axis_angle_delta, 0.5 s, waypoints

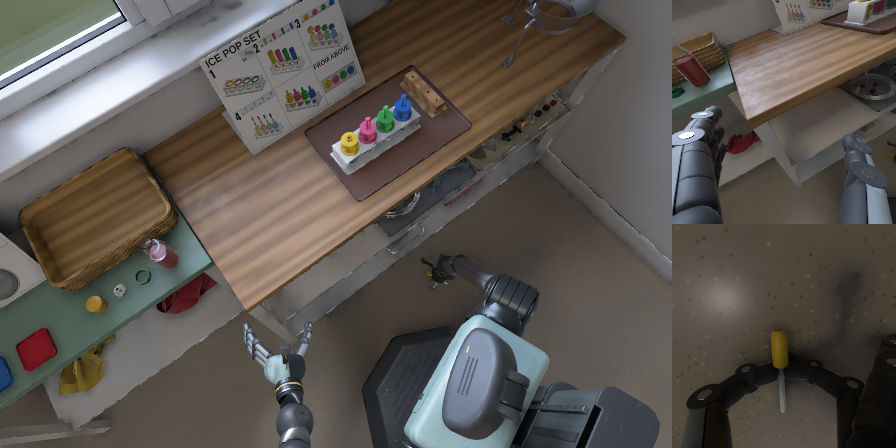R 244 -460 0, 5 -3 -100, 6 -100 3, 3, tips 0 -14 128, 23 101 131, 0 7 130, -23 101 131. L 497 122 827, 70 -56 -45, -70 -65 -28, 126, tips 0 76 145, 23 -74 147, 0 -74 147, -23 -74 147. Base. Camera 242 139 1902, 25 -28 -93, -83 -55 -6

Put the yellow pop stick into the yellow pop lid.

right position: -0.3 0.0 2.4; rotation: -0.60 0.63 -0.49 0.2; gripper: 0.0; thumb: 0.0 0.2 0.0; index: 0.0 -1.4 0.9; middle: 0.0 -0.5 -0.3; ring: 0.0 -1.0 0.7
left position: 0.0 0.0 0.0
base: 0.0 0.0 0.0
